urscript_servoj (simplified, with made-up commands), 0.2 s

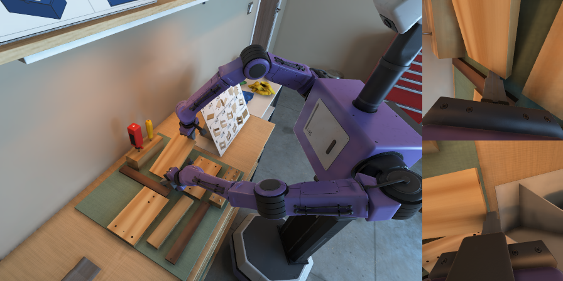R joints 115 -8 -9 78 11 -56 53, 539 -299 109, -16 -26 -95, -52 -80 30, 0. L joints 70 -6 64 40 51 23 -48, 667 -94 28, 60 -38 -71, -59 39 -71, 0. Torso joints 836. Base. Camera 577 497 874, -12 -71 -70, -99 8 9
right: servoj([2.0156, -0.1361, -0.1514, 1.3606, 0.1841, -0.9812, 0.9327])
right: rq_move(255)
left: servoj([1.2213, -0.1120, 1.1150, 0.6979, 0.8912, 0.4046, -0.8353])
left: rq_move(255)
set_torso([0.836])
set_base([0.000, 0.000, 0.0000])

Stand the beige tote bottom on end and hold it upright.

right: servoj([2.0163, -0.1338, -0.1475, 1.3585, 0.1875, -0.9792, 0.9318])
left: servoj([1.2230, -0.1098, 1.1177, 0.7078, 0.8936, 0.4013, -0.8349])
set_base([0.000, 0.000, 0.0002])
